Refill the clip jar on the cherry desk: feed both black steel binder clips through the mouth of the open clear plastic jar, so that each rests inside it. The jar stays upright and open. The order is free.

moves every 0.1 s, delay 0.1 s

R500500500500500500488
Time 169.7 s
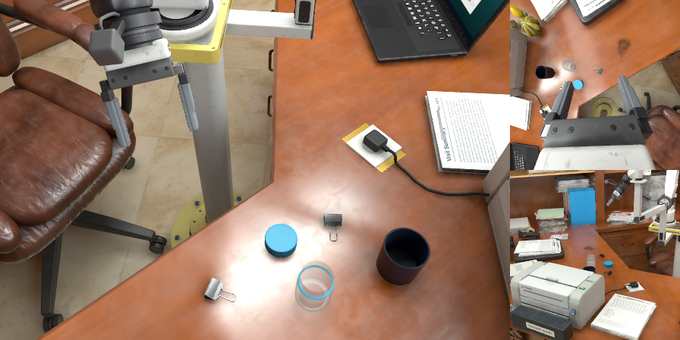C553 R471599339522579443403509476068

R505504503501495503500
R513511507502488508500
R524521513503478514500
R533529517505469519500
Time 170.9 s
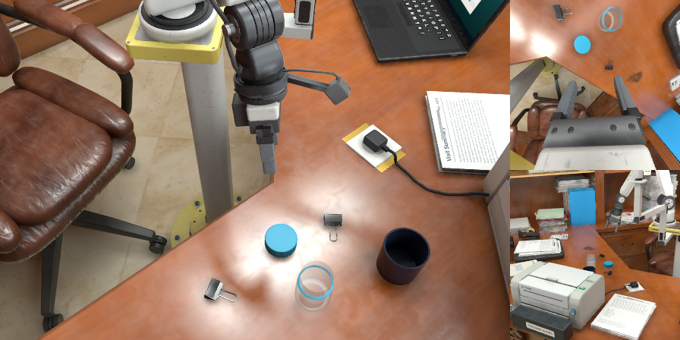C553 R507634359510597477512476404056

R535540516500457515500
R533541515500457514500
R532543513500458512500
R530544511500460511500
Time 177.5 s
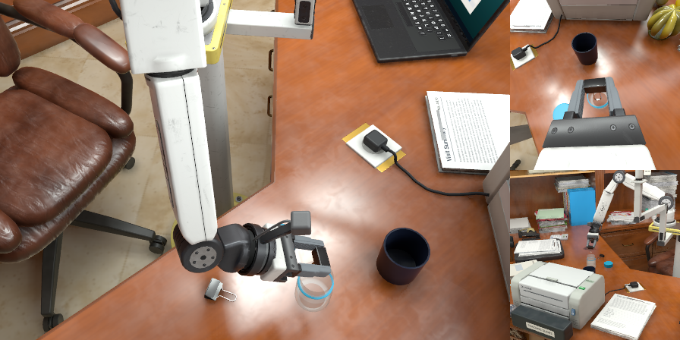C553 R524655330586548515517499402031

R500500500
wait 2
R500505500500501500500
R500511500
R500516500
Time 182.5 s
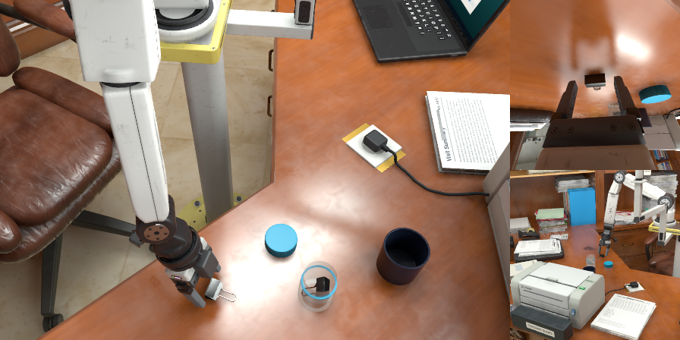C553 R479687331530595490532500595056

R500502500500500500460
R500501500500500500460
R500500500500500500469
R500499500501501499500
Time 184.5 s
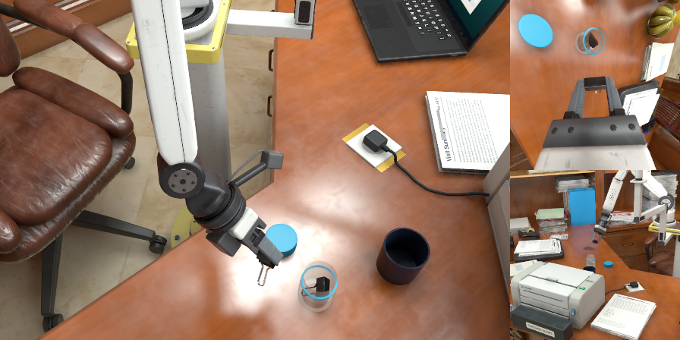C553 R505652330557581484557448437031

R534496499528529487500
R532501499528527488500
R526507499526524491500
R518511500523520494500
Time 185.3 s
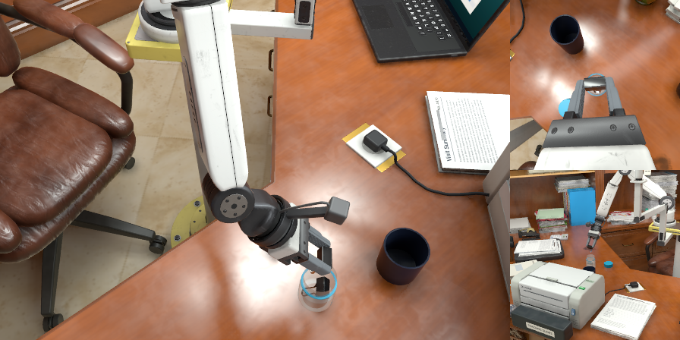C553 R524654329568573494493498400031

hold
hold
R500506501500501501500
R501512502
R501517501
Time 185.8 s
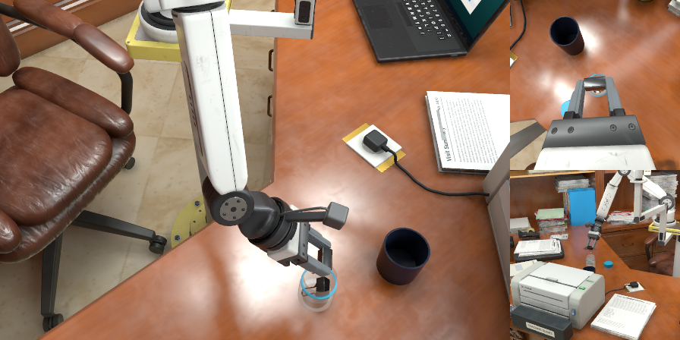C553 R525657330568573494490500400031

R500519500
R500519500
R500516500
R500512500
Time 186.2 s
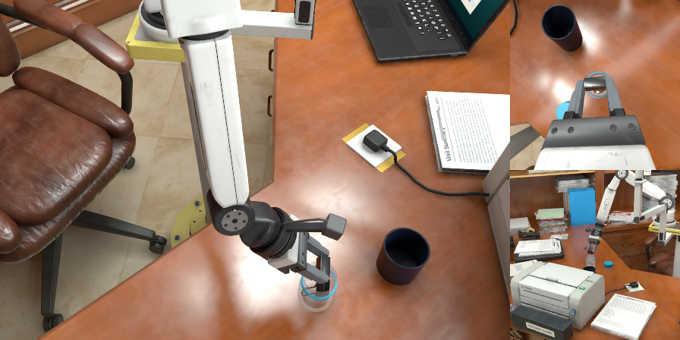C553 R525663330568573494490500400031

R500509500
hold
R500502500500500500510
R500501500499500500509
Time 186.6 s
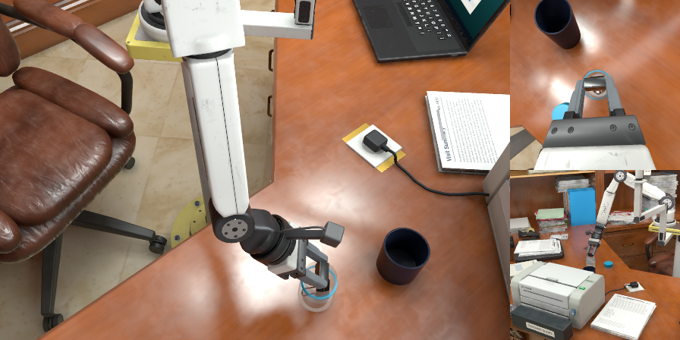C553 R525667330568573494490500400031

hold
hold
hold
hold
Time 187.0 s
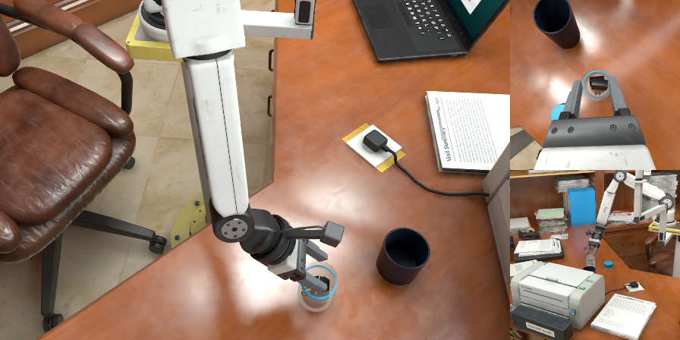C553 R525667330568573493490499400040

R499494501502499502500
R499488501503498504500
R498481501504497507500
R496477501505497509528
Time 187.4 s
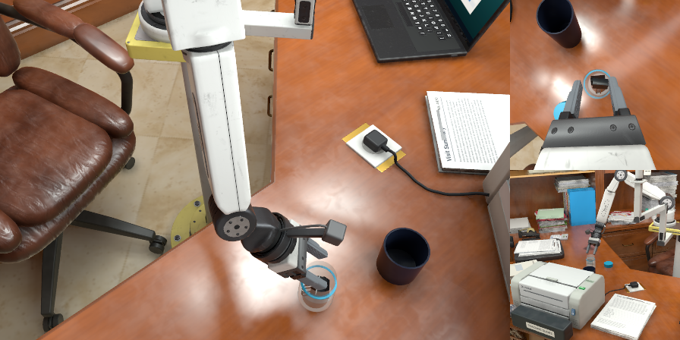C553 R524665330566575495492501400040

R494474501504497511500
R492474501502498513500
R490475501501500514500
R489476501499501513500
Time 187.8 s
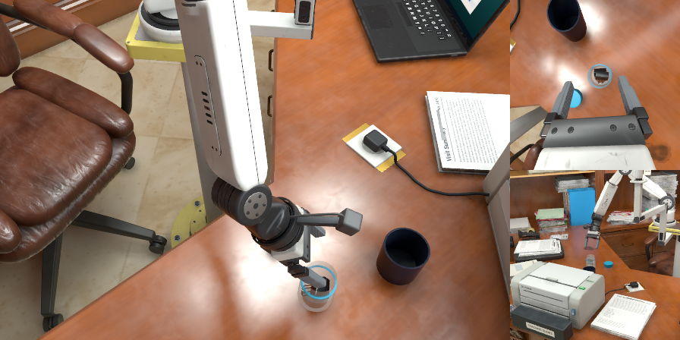C553 R522653331552586502495505400068

R489479500498502512500
R489483500498502510500
R491488500498502507500
R494492500499501505500
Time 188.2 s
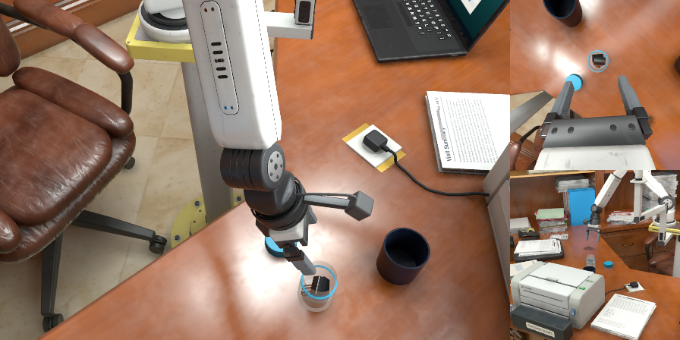C553 R517645331537593498492501400068

R497496500500501503500
hold
hold
R500500501
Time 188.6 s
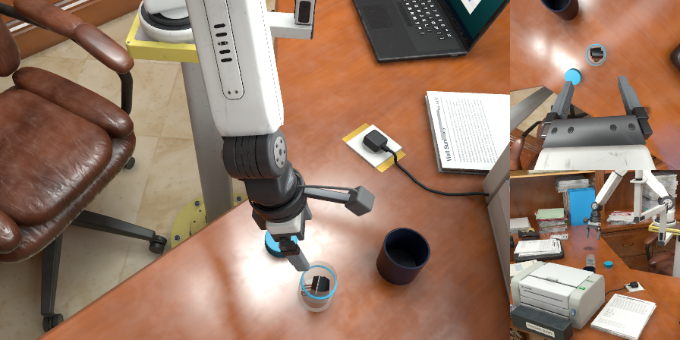C553 R516644330534594497491500400068

hold
hold
hold
hold
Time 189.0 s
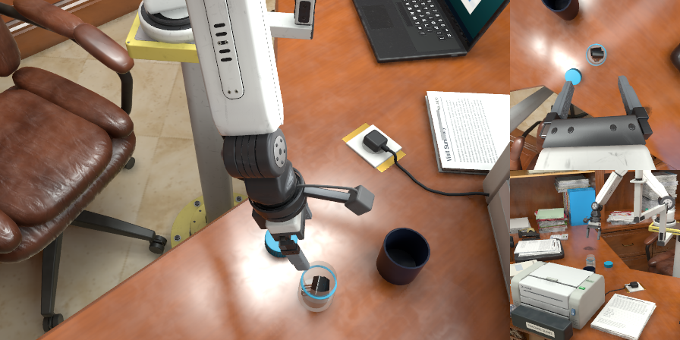C553 R516644331534594497491500400068

hold
hold
hold
hold
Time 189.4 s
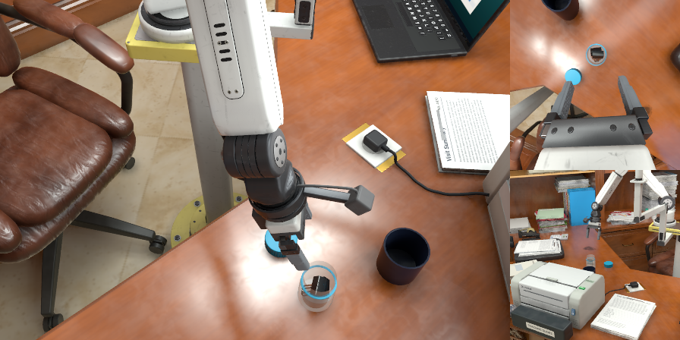C553 R516644331534594497491500400068

done
